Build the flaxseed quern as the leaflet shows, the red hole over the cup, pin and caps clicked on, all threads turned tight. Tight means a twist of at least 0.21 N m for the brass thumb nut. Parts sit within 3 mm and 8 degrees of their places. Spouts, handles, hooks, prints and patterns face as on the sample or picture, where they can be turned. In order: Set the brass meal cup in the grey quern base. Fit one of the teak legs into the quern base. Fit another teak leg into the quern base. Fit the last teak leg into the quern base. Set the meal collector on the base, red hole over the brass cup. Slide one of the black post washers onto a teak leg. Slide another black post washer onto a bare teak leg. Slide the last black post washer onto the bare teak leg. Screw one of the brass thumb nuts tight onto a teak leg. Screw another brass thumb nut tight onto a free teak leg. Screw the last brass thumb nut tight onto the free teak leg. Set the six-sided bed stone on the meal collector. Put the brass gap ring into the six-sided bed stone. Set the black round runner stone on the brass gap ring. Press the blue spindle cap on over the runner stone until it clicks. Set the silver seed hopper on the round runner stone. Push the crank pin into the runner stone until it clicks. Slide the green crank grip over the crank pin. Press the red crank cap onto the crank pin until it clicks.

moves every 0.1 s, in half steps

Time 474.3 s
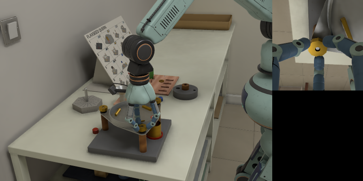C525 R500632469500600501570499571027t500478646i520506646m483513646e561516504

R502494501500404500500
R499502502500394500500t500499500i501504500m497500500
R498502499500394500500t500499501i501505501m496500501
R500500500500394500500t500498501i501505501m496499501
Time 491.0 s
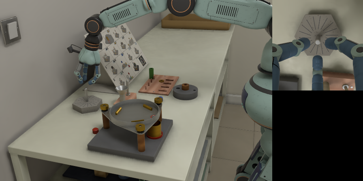C525 R439631566473596504567516573028t500478647i519511647m481511646e540549551

R497528501503498499500
R496556500503494499500
R496568500
R497560501
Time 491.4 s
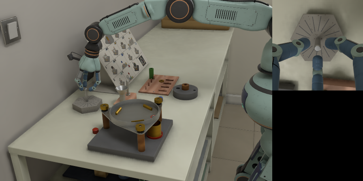C525 R439641566473596504565515575028t500478647i519511647m481511646e539556551

R500542500
R500524500
hold
hold
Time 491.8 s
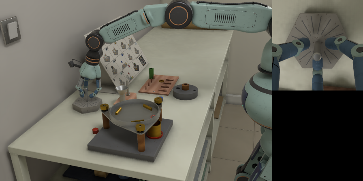C525 R439647566473596504565515575028t500478647i519511647m481511646e538560552

R500500500t500505500i496497500m504498500
hold
Rt500505500i495497500m504498500
Rt500505500i495497500m504497500
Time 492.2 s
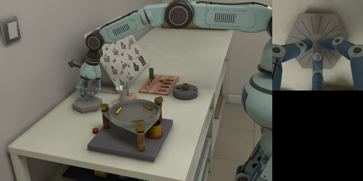C525 R439647566473596505565515575020t500483647i516509647m484509647e538560552

Rt500505500i495498500m504497500
Rt500505500i495497500m504497500
Rt500505500i495497500m505498500
Rt500500499i495497500m505498500
